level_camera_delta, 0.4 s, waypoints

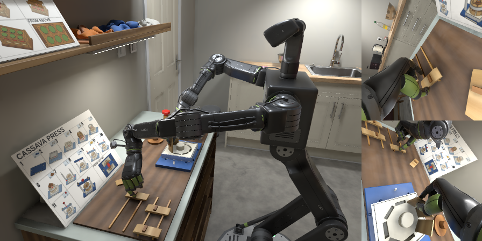R -46 589 1097, -3 100 2, -88 -1 -47, 2, tips 15 34 124, 16 56 125, 7 45 63, -10 43 56, -22 42 51. L -165 649 805, 33 94 -10, 28 0 96, 25, tips 15 -19 124, 15 -74 125, 6 -43 74, -10 -40 66, -21 -39 60. Base. Camera 699, 0 40 91, 100 0 0

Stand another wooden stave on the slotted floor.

R501485500501499499511t500493500i499510500m500499508r500497506l501497506 L500521501502501500494t500496500i500504500m500500499r500500500l500500500 B500500500
